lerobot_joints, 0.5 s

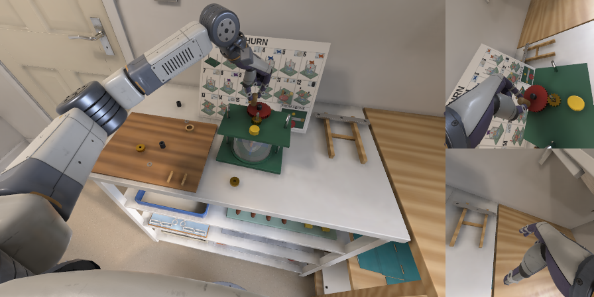R joints 133 74 -121 112 71 -78 65, 530 -412 232, 0 0 -100, 89 -46 0, 96, tips 15 -13 123, 24 106 124, 6 106 125, -10 40 66, -21 39 60. L joints 77 24 -61 81 77 -74 -4, 630 26 179, 0 0 -100, -56 83 0, 4, tips 15 -34 124, 15 -62 126, 7 -44 65, -10 -41 57, -21 -41 52. Torso joints 645. Base. Head 12 51. Camera 125 16 531, 62 13 -77, 21 -98 0
{"right_j1.pos": 132.7, "right_j2.pos": 73.8, "right_j3.pos": -121.5, "right_j4.pos": 111.9, "right_j5.pos": 70.6, "right_j6.pos": -78.1, "right_j7.pos": 64.7, "right_grip.pos": 100, "right_thumb_x.pos": 15.3, "right_thumb_y.pos": -12.8, "right_thumb_z.pos": 122.7, "right_index_x.pos": 23.9, "right_index_y.pos": 105.9, "right_index_z.pos": 124.1, "right_middle_x.pos": 6.2, "right_middle_y.pos": 106.0, "right_middle_z.pos": 125.2, "right_ring_x.pos": -9.8, "right_ring_y.pos": 40.1, "right_ring_z.pos": 65.9, "right_little_x.pos": -21.5, "right_little_y.pos": 39.1, "right_little_z.pos": 59.7, "left_j1.pos": 77.2, "left_j2.pos": 23.5, "left_j3.pos": -61.0, "left_j4.pos": 81.2, "left_j5.pos": 76.5, "left_j6.pos": -74.2, "left_j7.pos": -3.9, "left_grip.pos": 4, "left_thumb_x.pos": 15.1, "left_thumb_y.pos": -34.4, "left_thumb_z.pos": 124.4, "left_index_x.pos": 15.3, "left_index_y.pos": -61.8, "left_index_z.pos": 125.6, "left_middle_x.pos": 6.5, "left_middle_y.pos": -44.4, "left_middle_z.pos": 65.3, "left_ring_x.pos": -9.7, "left_ring_y.pos": -41.2, "left_ring_z.pos": 57.4, "left_little_x.pos": -21.4, "left_little_y.pos": -40.7, "left_little_z.pos": 52.2, "t1.pos": 645.1, "forward.pos": 0.0, "left.pos": 0.0, "turn_left.pos": 0.0, "pan.pos": 11.9, "tilt.pos": 50.6}

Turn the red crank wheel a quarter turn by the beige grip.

{"right_j1.pos": 132.7, "right_j2.pos": 73.8, "right_j3.pos": -121.5, "right_j4.pos": 111.9, "right_j5.pos": 70.6, "right_j6.pos": -78.1, "right_j7.pos": 64.7, "right_grip.pos": 100, "right_thumb_x.pos": 15.4, "right_thumb_y.pos": -11.9, "right_thumb_z.pos": 122.8, "right_index_x.pos": 23.8, "right_index_y.pos": 105.3, "right_index_z.pos": 124.4, "right_middle_x.pos": 6.2, "right_middle_y.pos": 105.8, "right_middle_z.pos": 125.0, "right_ring_x.pos": -9.8, "right_ring_y.pos": 40.2, "right_ring_z.pos": 65.2, "right_little_x.pos": -21.3, "right_little_y.pos": 39.1, "right_little_z.pos": 59.8, "left_j1.pos": 79.6, "left_j2.pos": 14.2, "left_j3.pos": -58.0, "left_j4.pos": 59.6, "left_j5.pos": 93.1, "left_j6.pos": -84.4, "left_j7.pos": -47.2, "left_grip.pos": 0, "left_thumb_x.pos": 16.0, "left_thumb_y.pos": -49.3, "left_thumb_z.pos": 119.3, "left_index_x.pos": 17.6, "left_index_y.pos": -46.7, "left_index_z.pos": 120.5, "left_middle_x.pos": 6.6, "left_middle_y.pos": -45.4, "left_middle_z.pos": 63.0, "left_ring_x.pos": -10.6, "left_ring_y.pos": -42.8, "left_ring_z.pos": 55.8, "left_little_x.pos": -21.6, "left_little_y.pos": -42.2, "left_little_z.pos": 51.2, "t1.pos": 645.2, "forward.pos": 0.0, "left.pos": -0.1, "turn_left.pos": 0.0, "pan.pos": 11.9, "tilt.pos": 50.6}
